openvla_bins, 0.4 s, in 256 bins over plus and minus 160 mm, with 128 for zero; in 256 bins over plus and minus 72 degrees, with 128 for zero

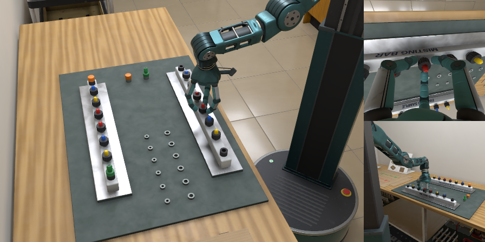R 71 -49 1367, -6 87 49, -26 46 -85, 35, tips 0 -26 153, 22 13 153, -22 13 153. Base. Camera 1804, 0 -75 -66

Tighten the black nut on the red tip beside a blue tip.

127 129 129 132 80 87 61 128 128 128 128 128 128 128 128 128 128 128 128
